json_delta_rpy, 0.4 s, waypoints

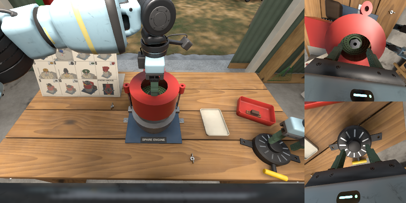R 355 -474 76, -1 -1 -100, -35 -94 1, 60. L 492 -6 236, -1 0 -100, -100 0 1, 72. Base. Head 0 52. Camera 180 0 545, 62 0 -79, 0 -100 0

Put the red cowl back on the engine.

{"right": {"position": {"x": -0.2, "y": 0.0, "z": 0.0}}, "left": {"position": {"x": -0.9, "y": 0.1, "z": -9.3}, "rotation": {"roll": 0.0, "pitch": -0.1, "yaw": 0.0}, "grip": 0.71}}
